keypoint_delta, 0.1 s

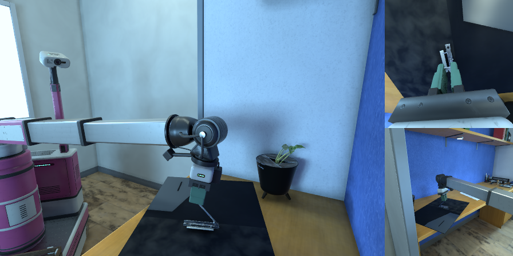R 11 288 480, -17 98 4, 16 -1 99, 11. Camera 1128, 0 20 98, 100 1 0

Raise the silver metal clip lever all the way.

R510488498512501502510501493
